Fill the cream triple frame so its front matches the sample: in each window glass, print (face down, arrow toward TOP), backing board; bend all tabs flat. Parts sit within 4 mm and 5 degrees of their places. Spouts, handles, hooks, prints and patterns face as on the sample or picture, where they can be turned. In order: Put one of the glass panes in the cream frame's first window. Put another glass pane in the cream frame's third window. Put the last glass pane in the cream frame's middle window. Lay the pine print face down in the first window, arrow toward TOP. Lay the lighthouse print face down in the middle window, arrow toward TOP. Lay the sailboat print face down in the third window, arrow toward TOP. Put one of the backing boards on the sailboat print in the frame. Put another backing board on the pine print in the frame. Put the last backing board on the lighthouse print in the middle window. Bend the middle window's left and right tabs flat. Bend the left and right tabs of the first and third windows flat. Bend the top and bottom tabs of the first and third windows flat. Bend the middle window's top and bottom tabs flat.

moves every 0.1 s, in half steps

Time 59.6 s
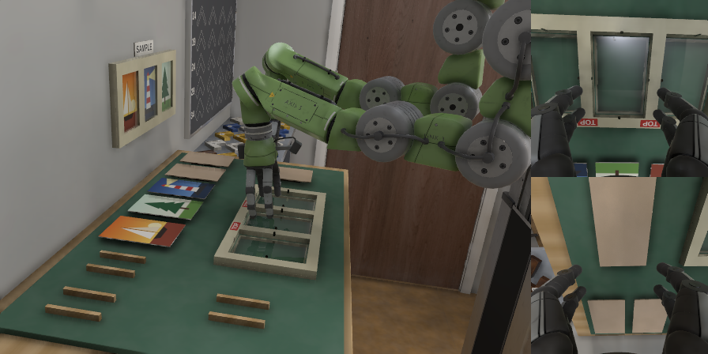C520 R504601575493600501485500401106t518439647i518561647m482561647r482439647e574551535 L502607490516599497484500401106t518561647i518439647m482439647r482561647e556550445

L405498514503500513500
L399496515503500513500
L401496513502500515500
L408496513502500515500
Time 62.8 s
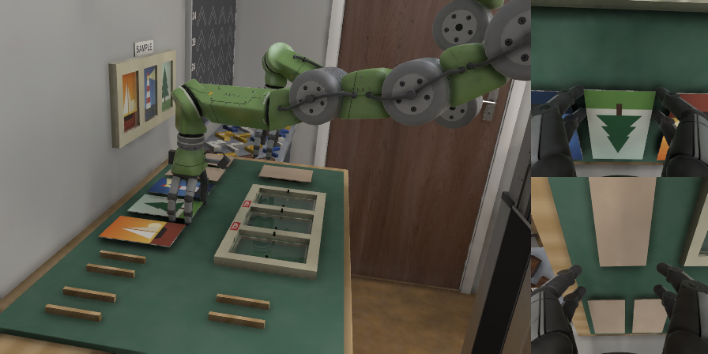C520 R504601575493600501485500401106t518439647i518561647m482561647r482439647e574551535 L460617497498600500484500401098t518557647i518442647m482443646r482557647e526539457

Lt500498500i500504500m500501500r500495500
Lt500502500i500501500m500502500r500498500
Lt500498500i500506501m500508501r500493501
Lt500497500i500507501m500509501r500492501
hold
L505492497
L505484497
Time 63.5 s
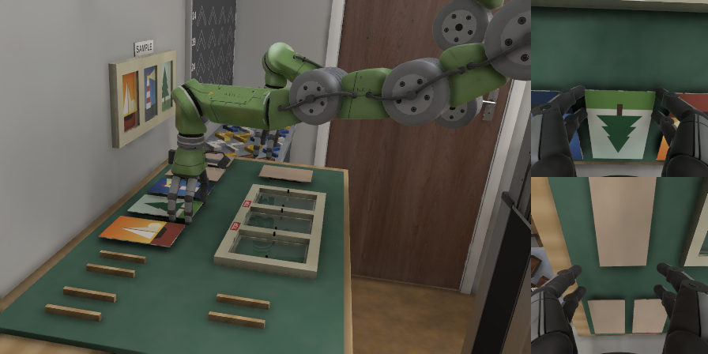C520 R504601575493600501485500401106t518439647i518561647m482561647r482439647e574551535 L460617497498600500484500401096t518557647i518444647m482444647r482557646e526539457

L503472497
L503464497
L503468497
L505478497
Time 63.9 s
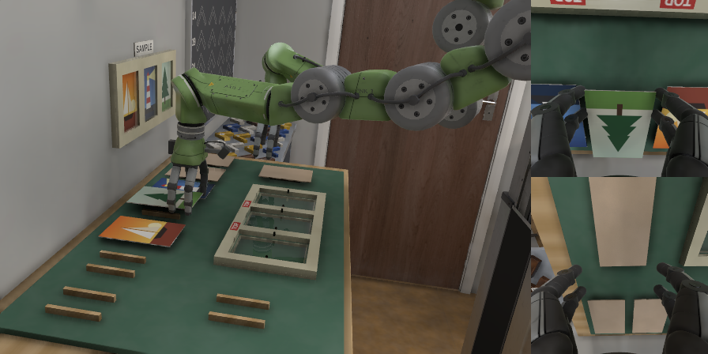C520 R504601575493600501485500401106t518439647i518561647m482561647r482439647e574551535 L460611497498600500484500401096t518557647i518444647m482444647r482557646e527538457

hold
hold
L503498497
hold
hold
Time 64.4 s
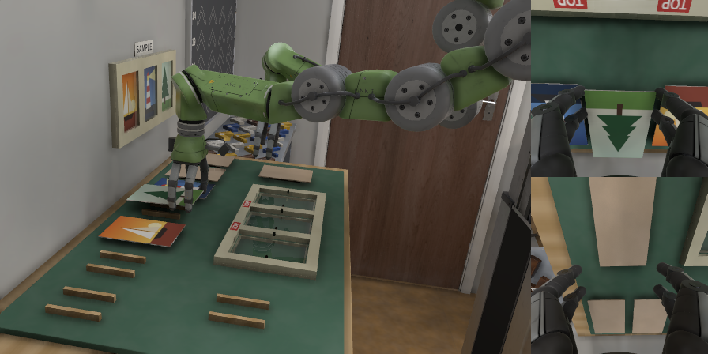C520 R504601575493600501485500401106t518439647i518561647m482561647r482439647e574551535 L460610497498600500484500401096t518557647i518444647m482444647r482557646e527538457

hold
hold
L505498497
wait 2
L503496497
hold
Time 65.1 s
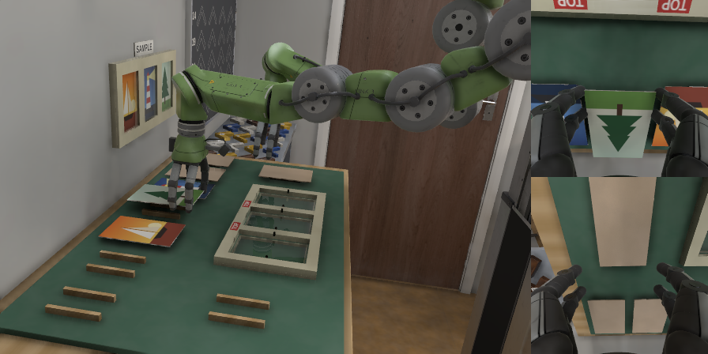C520 R504601575493600501485500401106t518439647i518561647m482561647r482439647e574551535 L460610497498600500484500401096t518557647i518444647m482444647r482557646e527538457

L503494497
R501498496 L505490497
R500496492498500501500 L505484495502500501500
R499494487494500500500 L505476495504500501500
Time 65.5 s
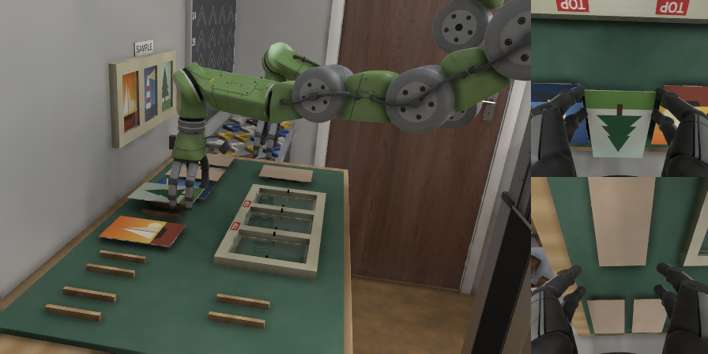C520 R504601574493600500485499401106t518439647i518561647m482561647r482439647e574551535 L460608497498600501484500401096t518557647i518444647m482444647r482557646e528538457

R500494484491500502500 L508476494506500500500
R497492479487500503500 L512480493511500499500
R495490472483500502500 L517484490513498497500
R492488467481500503500 L521486489517498498500e519530474
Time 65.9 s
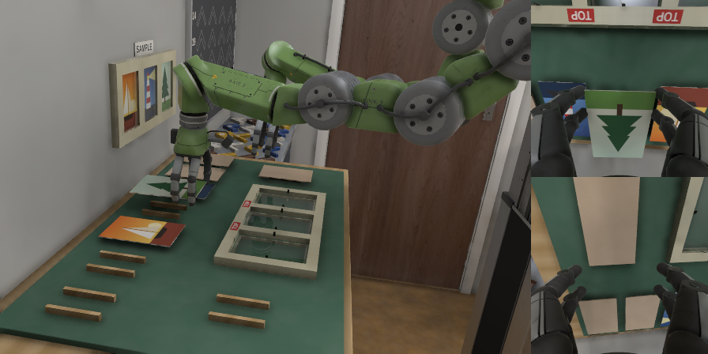C520 R503599570492599491485490402106t518439647i518561647m482561647r482439647e573549536 L462604496499600507484507401096t518557647i518444647m482444647r482557646e530541453

R490488460476498504500 L525486490521500497500e521538468
R489484454472498503500e489488510 L528486487526500496500e524538463
R487482447470500505500e490498508 L531482485530500495500e528532458
R487484441465500505500 L535482484535500495500
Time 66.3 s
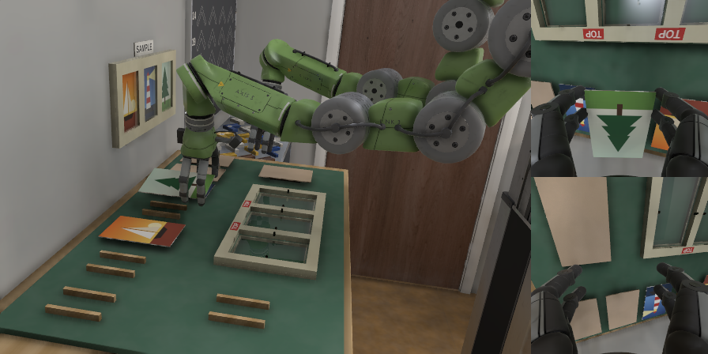C520 R500597560489595472486471405106t518439647i518561647m482561647r482439647e572547537 L468601495501597525485525404096t518557647i518444647m482444647r482557646e537549445

R485482438464498505500 L539480483536500495500
R483482438462498504500 L541480484538498496500
R484482436462500504500 L541478484539498494500
R484482436461500506500 L539478483539500494500
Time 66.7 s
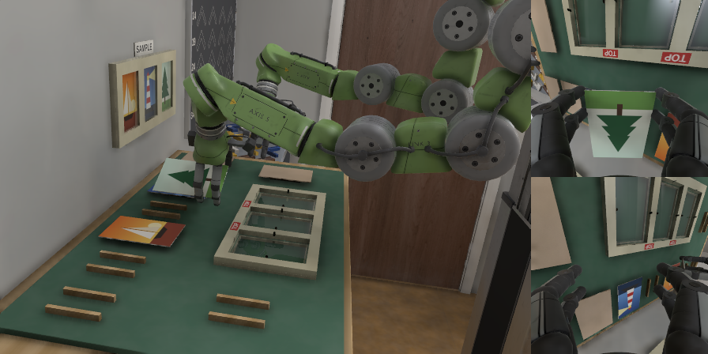C520 R496593546486584447488446417106t518439647i518561647m482561647r482439647e570544538 L476596492503586550487550415096t518557647i518444647m482444647r482557646e545557435

R484482436461498506500e488508505 L539478483541500494500
R483484438462498504500e486516505 L541480484541500494500
R483484438462498504500e487522503 L541480484539500492500e520516480
R483482438462498504500e487520501 L541478484539500492500
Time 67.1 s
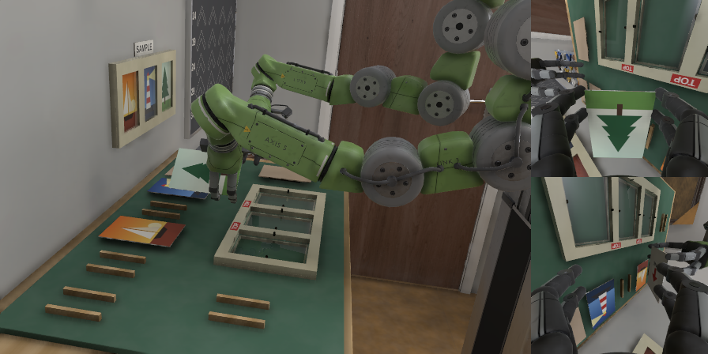C520 R491589532484565426491424435106t518439647i518561647m482561647r482439647e568546539 L484591490507568573490573432096t518557647i518444647m482444647r482557646e554563427

R486486436462500504500e488518497 L541482484541500494500
R486486434460500504500e489520495 L543482484541500494500e522516485
R484482436461498506500e492510498 L541480486539502494500e536518481
R483484438462498504500e486526492 L541482486539500494500e519512491
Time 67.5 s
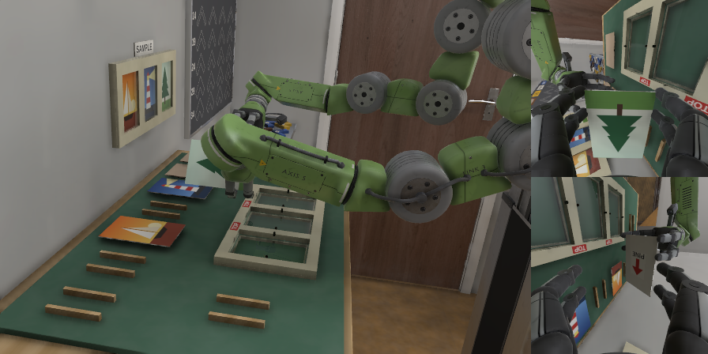C520 R488585518483541410495409459106t518439647i518561647m482561647r482439647e565549538 L493586487509544589494590456096t518557647i518444647m482444647r482557646e563567421

R485488440464498503500 L538484487538500496500
R486488445468498504500 L536484489536500495500
R488488449470500505500 L534484488532500496500
R491490456474500504500 L532486490528502495500
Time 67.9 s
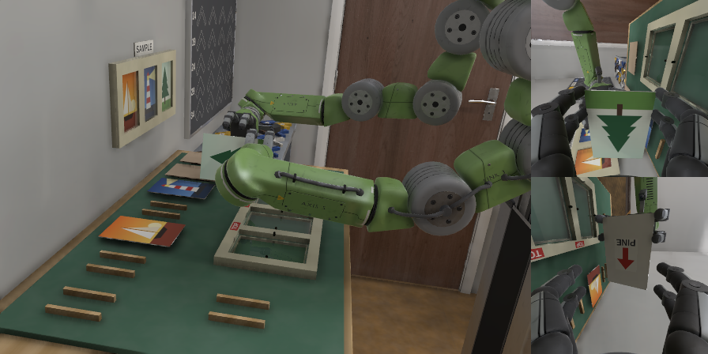C520 R484582506484518403498402482106t518439647i518561647m482561647r482439647e563554536 L500582485510519598498598481096t518557647i518444647m482444647r482557646e571570419

R493490463479500503500 L527490493524502496500
R494492469481500501500 L522492495519502497500
R494494476485500502500 L518492496515500498500
R497496481489500501500 L514494495513500499500
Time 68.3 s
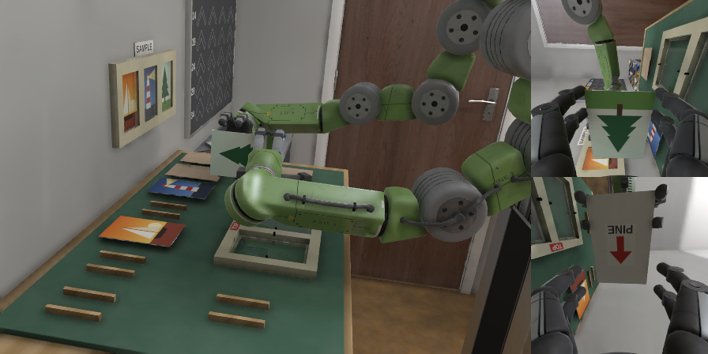C520 R482580500484504401499400496106t518439647i518561647m482561647r482439647e561556534 L505580484511505599500600495096t518557647i518444647m482444647r482557646e575572418

R499494487494500500500 L509496496509500498500
R502498492496500501500 L507498498
L504498499502502501500
R502498499
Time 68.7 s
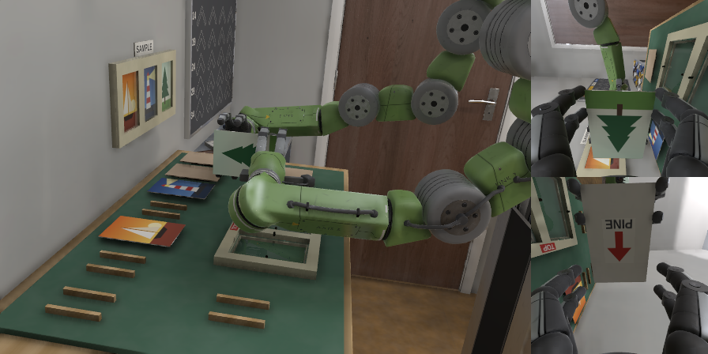C520 R482580498484500401500400500106t518439647i518561647m482561647r482439647e560557533 L506579483511500599501600500096t518557647i518444647m482444647r482557646e576572418

L502498501500500500500
hold
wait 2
L502500499
hold
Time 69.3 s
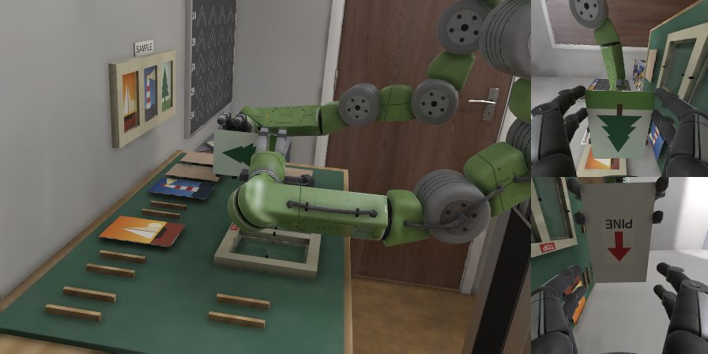C520 R482579498484500401500400500106t518439647i518561647m482561647r482439647e560556533 L506579483511500599501600499096t518557647i518444647m482444647r482557646e576572418

hold
hold
R502498494500498500500
R502498486
R501498480501498498500
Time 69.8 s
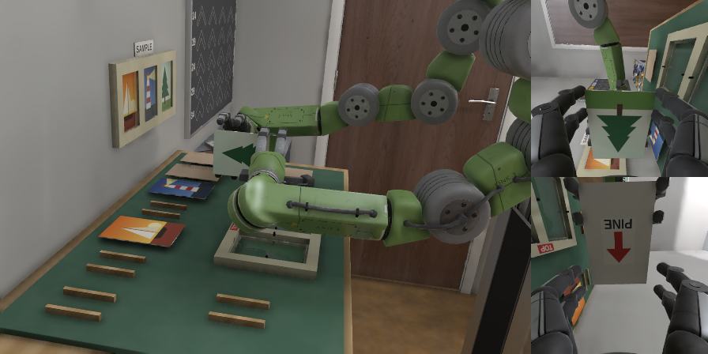C520 R481579496485500401500400500106t518439647i518561647m482561647r482439647e560556533 L506579484511500599501600499096t518557647i518444647m482444647r482557646e576572418

R500498475
R500496475
R500498475
R499498479
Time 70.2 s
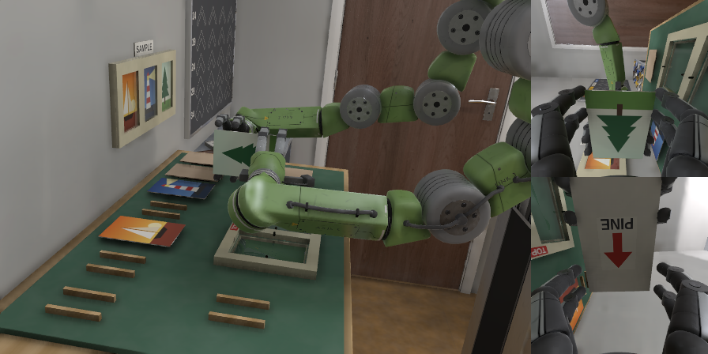C520 R481579491486500401499400500106t518439647i518561647m482561647r482439647e560557531 L506579483511500599501600500096t518557647i518444647m482444647r482557646e576572418

R500498485
R502500492
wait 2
Rt500504500i500498500m500498500r500502500
Rt500506500i500496500m500496500r500504500
